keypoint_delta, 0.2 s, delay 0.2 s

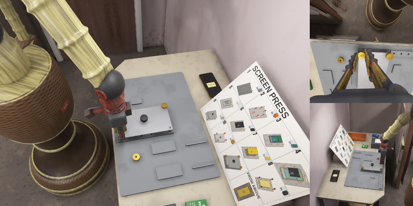R -112 716 367, 0 100 0, -29 0 96, 24. Base. Camera 779, 1 82 58, 100 -2 0

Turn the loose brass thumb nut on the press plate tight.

R499500501465499509536499489 B500500500
